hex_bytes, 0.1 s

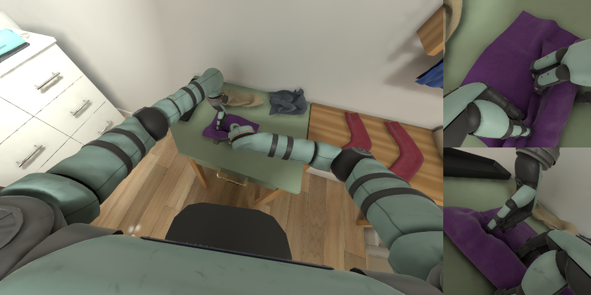R 28 558 344, -19 98 6, 16 -3 99, 41, tips 12 13 104, 18 66 105, 3 66 105. L -24 551 391, -26 67 -69, -55 -69 -47, 0, tips 12 -36 106, 17 -45 106, 3 -43 106. Base. Camera 1332, -2 88 47, 100 2 0

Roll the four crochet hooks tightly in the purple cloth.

800800800800800800B368008008008007F38008007EE800800800800800800800FFF800800800800800800800800800800800800
